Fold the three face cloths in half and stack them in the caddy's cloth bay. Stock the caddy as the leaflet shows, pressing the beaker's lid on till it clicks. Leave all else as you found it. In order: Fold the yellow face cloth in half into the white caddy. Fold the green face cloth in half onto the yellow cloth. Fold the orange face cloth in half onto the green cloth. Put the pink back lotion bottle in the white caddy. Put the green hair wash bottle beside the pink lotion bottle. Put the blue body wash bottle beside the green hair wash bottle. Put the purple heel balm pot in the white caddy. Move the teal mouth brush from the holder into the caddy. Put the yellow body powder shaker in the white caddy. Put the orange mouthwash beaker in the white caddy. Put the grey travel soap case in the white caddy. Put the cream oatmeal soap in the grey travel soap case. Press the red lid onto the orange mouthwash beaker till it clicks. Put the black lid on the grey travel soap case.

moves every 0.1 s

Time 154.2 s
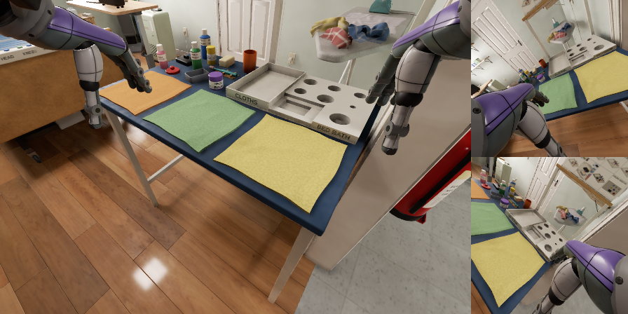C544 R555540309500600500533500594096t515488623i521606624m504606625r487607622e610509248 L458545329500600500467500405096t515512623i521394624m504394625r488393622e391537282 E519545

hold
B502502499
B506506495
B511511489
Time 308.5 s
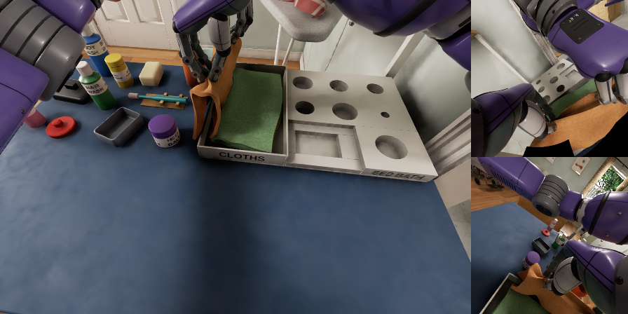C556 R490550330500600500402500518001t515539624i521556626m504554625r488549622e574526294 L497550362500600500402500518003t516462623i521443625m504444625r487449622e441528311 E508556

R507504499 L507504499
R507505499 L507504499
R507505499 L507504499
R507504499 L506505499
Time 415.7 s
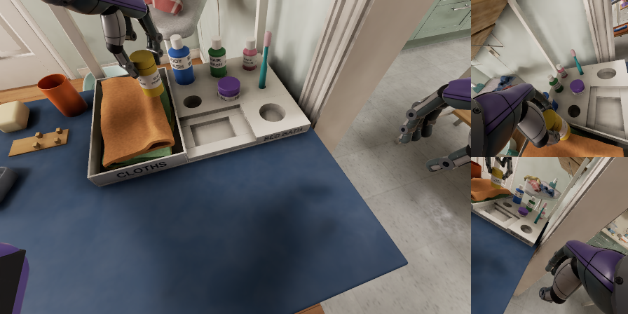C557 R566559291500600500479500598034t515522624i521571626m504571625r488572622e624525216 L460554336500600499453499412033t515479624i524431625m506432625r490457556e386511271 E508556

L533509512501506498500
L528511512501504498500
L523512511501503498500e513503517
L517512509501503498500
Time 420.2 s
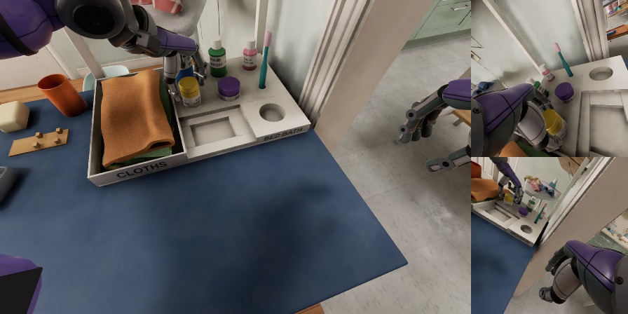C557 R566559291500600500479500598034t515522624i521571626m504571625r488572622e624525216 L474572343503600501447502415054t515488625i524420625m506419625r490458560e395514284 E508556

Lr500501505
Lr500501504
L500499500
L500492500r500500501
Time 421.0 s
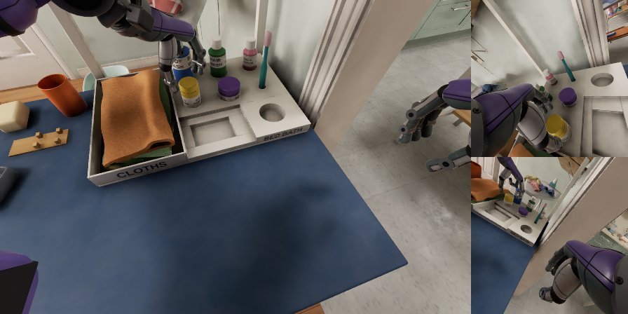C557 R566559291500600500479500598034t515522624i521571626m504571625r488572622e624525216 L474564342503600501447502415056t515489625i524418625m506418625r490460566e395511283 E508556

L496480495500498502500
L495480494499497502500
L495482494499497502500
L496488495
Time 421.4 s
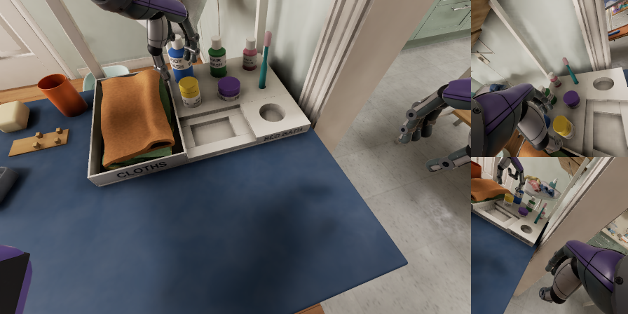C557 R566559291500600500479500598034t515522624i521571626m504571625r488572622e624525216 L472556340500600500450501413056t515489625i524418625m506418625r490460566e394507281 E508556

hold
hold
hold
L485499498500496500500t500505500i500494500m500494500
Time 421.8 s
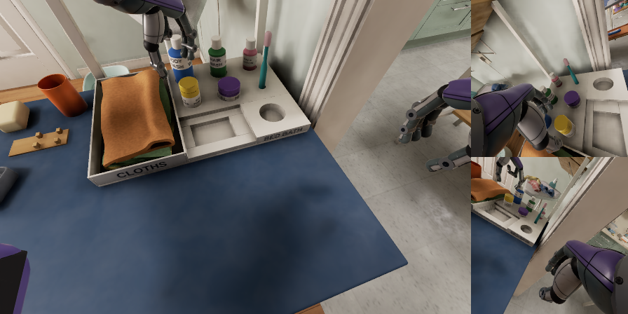C557 R566559291500600500479500598034t515522624i521571626m504571625r488572622e624525216 L472555340500600500451500413056t515489625i524418625m506418625r490460566e394507280 E508556

L469498496500492500500t500510500i500489500m500489500e483508482
L461497495500489500500m500491500e480511478
L461497494500489500500
L462496494500489500500
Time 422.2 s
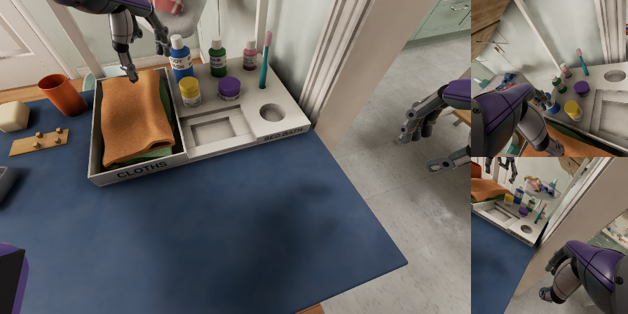C557 R566559291500600500479500598034t515522624i521571626m504571625r488572622e624525216 L458554338500600501463501407075t514498625i524408625m506408625r490460566e387511272 E508556

L462497494499489500500
L461498496499490501500
L461499498500490501500
L461501501500489500500
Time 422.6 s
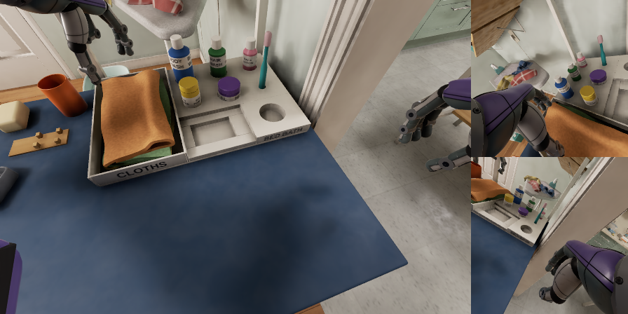C557 R566559291500600500479500598034t515522624i521571626m504571625r488572622e624525216 L442553336500600500477500403076t515499625i524408625m506408625r490460566e380515262 E508556

L460502504500488500500
L459503506500488501500
L458505507499488501500
L458505508500488500500
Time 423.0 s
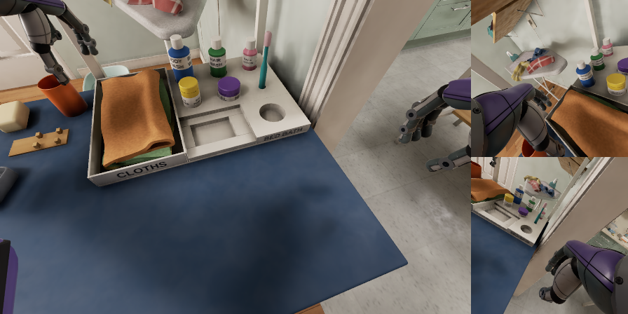C557 R566559291500600500479500598034t515522624i521571626m504571625r488572622e624525216 L424554338500600500494500400076t515499625i524408625m506408625r490460566e377519255 E508556

L460505508500488500500
L462506508500487500500
L466507507500488501500
L472509507500492501500
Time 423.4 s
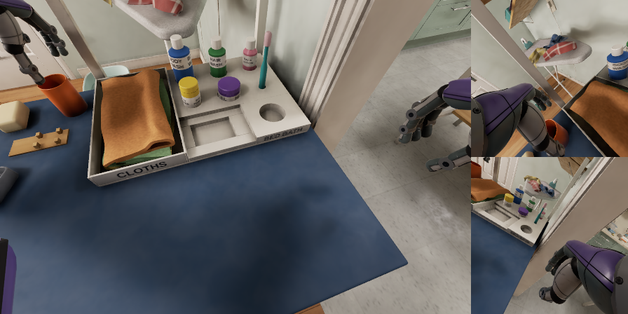C557 R566559291500600500479500598034t515522624i521571626m504571625r488572622e624525216 L409557341500600500512500401076t515499625i524408625m506408625r490460566e376521252 E508556

L479511507500495501500
L486513506500497500500
L491513505501498500500
L494514503
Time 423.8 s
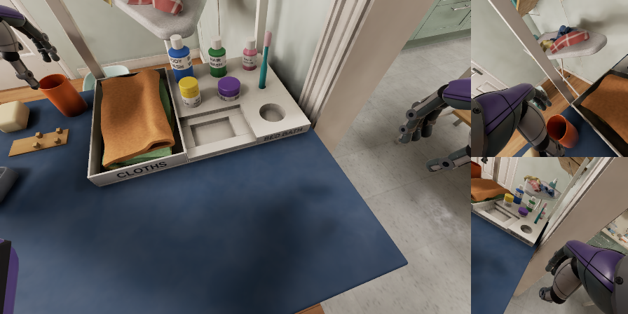C557 R566559291500600500479500598034t515522624i521571626m504571625r488572622e624525216 L402562344500600500517500401076t515499625i524408625m506408625r490460566e375522251 E508556

L497514502
L499514501
L500514501
L500514500
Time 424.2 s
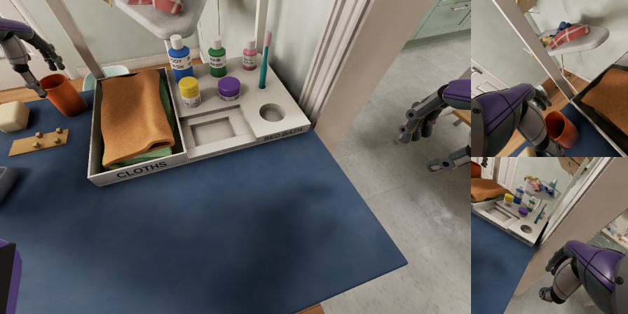C557 R566559291500600500479500598034t515522624i521571626m504571625r488572622e624525216 L401568345500600500517500401076t515499625i524408625m506408625r490460566e375523251 E508556

L500513500
L500508500
L500504500
hold
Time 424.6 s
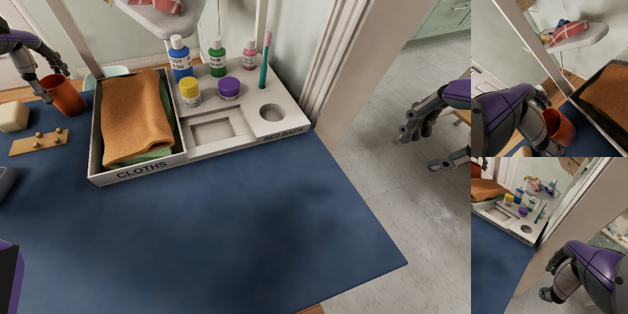C557 R566559291500600500479500598034t515522624i521571626m504571625r488572622e624525216 L401571345500600500517500401076t515499625i524408625m506408625r490460566e375524251 E508556

hold
L501500499t500498500i500503500m500503500
Lt500496500i500505500m500505500
L501499499m500505500
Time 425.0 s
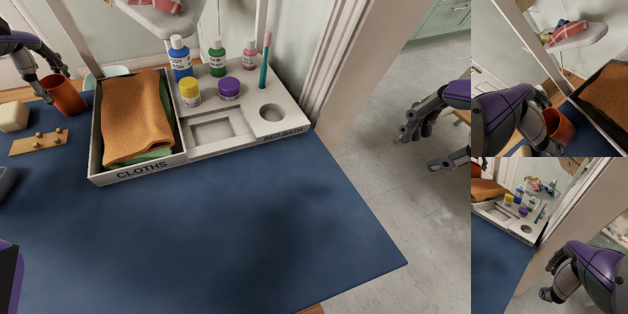C557 R566559291500600500479500598034t515522624i521571626m504571625r488572622e624525216 L401571344500600500517500401070t515496625i524411625m506412625r490460566e375524251 E508556

Lt500496500i500505500m500505500
Lt500496500i500505500m500505500
Lt500496500i500505500m500505500
Lt500496500i500505500m500505500
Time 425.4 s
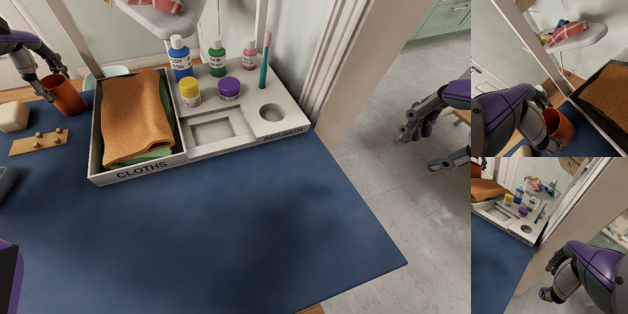C557 R566559291500600500479500598034t515522624i521571626m504571625r488572622e624525216 L402571344500600500517500401060t515492625i524417625m506418625r490460566e375524251 E508556

Lt500496500i500505500m500505500
Lt500496500i500505500m500505500
Lt500496500i500505500m500505500
Lt500496500i500505500m500505500
Li499501500m500502500
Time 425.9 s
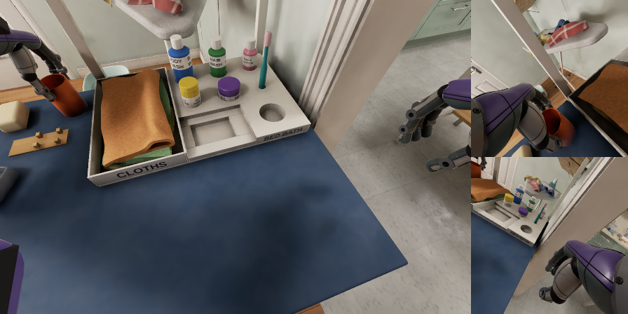C557 R566559291500600500479500598034t515522624i521571626m504571625r488572622e624525216 L401571344500600500517500401051t515489625i524423626m506423626r490460566e375524251 E508556

Lt501489499i499503499m500504498r500500498
Lt501483498i499507499m500507498r500500497
Lt501482498i499508499m500508498
Lt501481498i499510499m500510498r500500497
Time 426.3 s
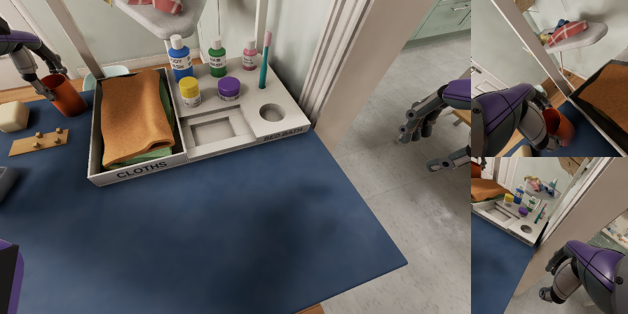C557 R566559291500600500479500598034t515522624i521571626m504571625r488572622e624525216 L402571344500600500517500401049t515487624i524423625m506423625r490460563e375524251 E508556

L500499500r500500497
L500491500
L500481500r500500497
L501475499
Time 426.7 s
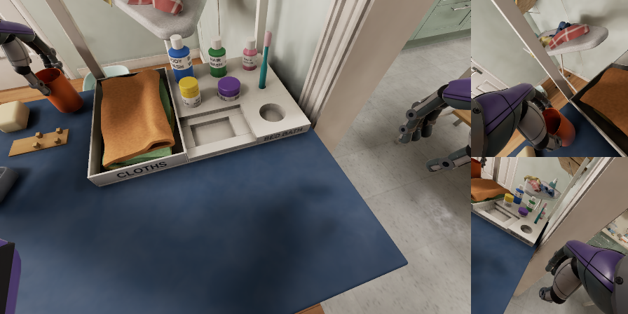C557 R566559291500600500479500598034t515522624i521571626m504571625r488572622e624525216 L401566344500600500517500401049t515487625i524423625m506424625r490460559e375523251 E508556

L502474497t501481497r500499497
L503473495499502500500
L504474493499503500500
L507475491500504500500r500499499
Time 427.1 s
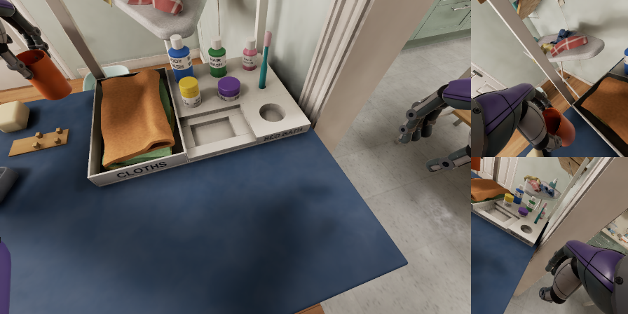C557 R566559291500600500479500598034t515522624i521571626m504571625r488572622e624525216 L403555342500600500514500401049t515487625i524423625m506424625r490459557e375522251 E508556

L509478489500505500500
L513483488500508500500
L516489487500512500500r499499499
L518495486499514500500
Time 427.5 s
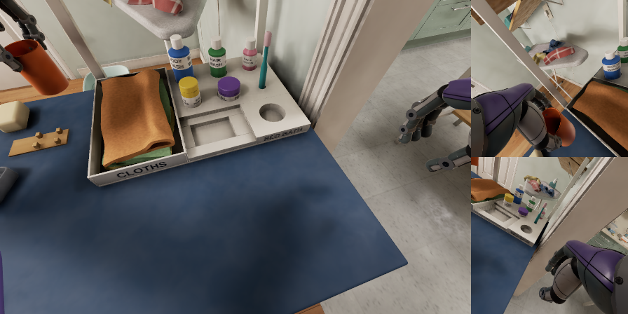C557 R566559291500600500479500598034t515522624i521571626m504571625r488572622e624525216 L409549337500600500501500400049t515487624i524423625m506424625r490457556e375522249 E508556

L519497486499514500500
L520499486500514500500
L520499486500513500500
L520499485500514500500
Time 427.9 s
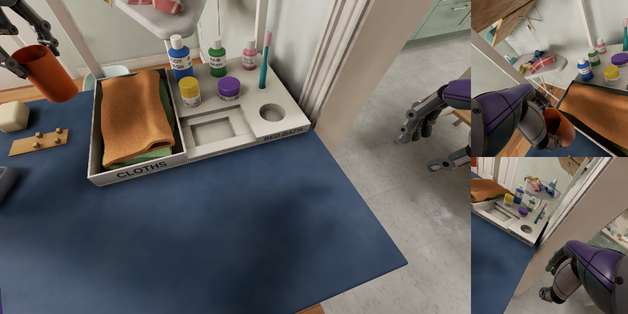C557 R566559291500600500479500598034t515522624i521571626m504571625r488572622e624525216 L417548331499600500481500402049t515487624i524423625m506424625r489457556e374523247 E508556

L519498486500513500500
L512499491500508499500
hold
hold
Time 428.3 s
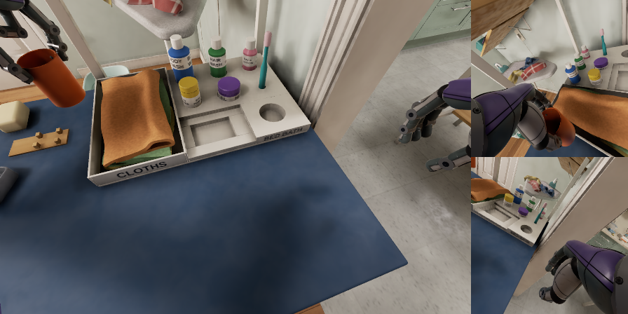C557 R566559291500600500479500598034t515522624i521571626m504571625r488572622e624525216 L421548327500600500471500404049t515487624i524423625m506424625r489457556e374524246 E508556

L500500500499500500500
L500500500
B500500499
B500500489
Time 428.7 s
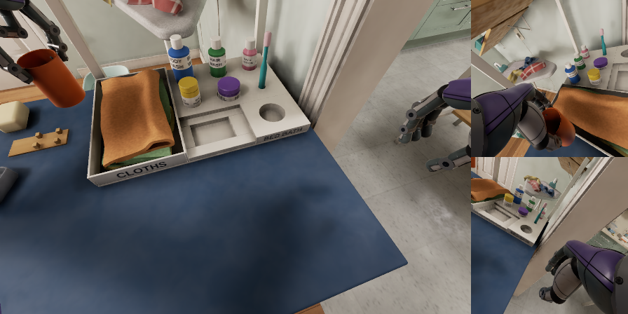C557 R566559291500600500479500598034t515522624i521571626m504571625r488572622e624525216 L421548328500600499471499404049t515487624i524423625m506424625r489457556e374524246 E508556

B500500472
B500500455
B500500447
B500500452
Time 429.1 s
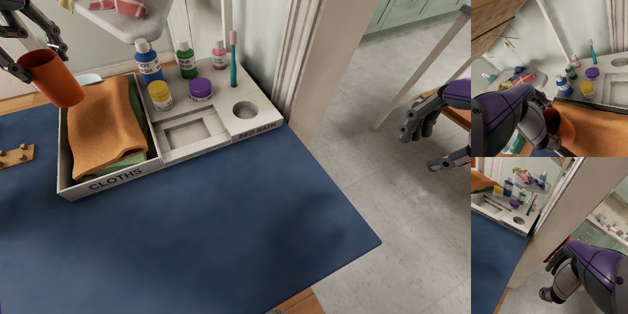C556 R566559287500600500481500598034t515522624i521571626m504571625r488572622e622525212 L422549326500600499469499405049t515487624i524423625m506424625r489457556e372524244 E508556

B500500465
B500500485
hold
hold
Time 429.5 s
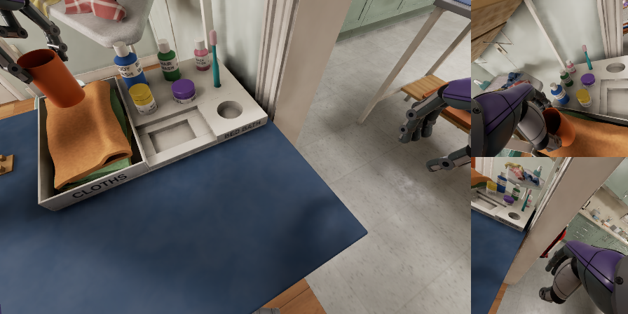C555 R569557295500600500478500598034t515522624i521571626m504571625r488572622e628523220 L424547330500600499472499404049t515487624i524423625m506424625r489457556e377522249 E508556

hold
hold
L503500499500501500500
L518500494500506500500
L534500488500511500500
